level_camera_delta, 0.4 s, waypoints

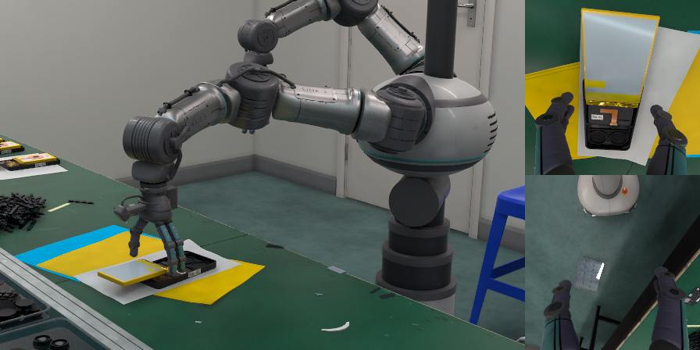R -8 303 1576, 0 100 0, -36 0 -93, 83, tips 0 -50 96, 8 49 97, -8 49 97. L -149 401 1082, -1 100 2, -75 -2 67, 81, tips 0 46 96, 8 -45 97, -8 -45 97. Camera 1183, 0 25 97, 100 -1 0

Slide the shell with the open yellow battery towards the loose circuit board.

R500500500 L499519498499502500501t500500500i500500500m500500500
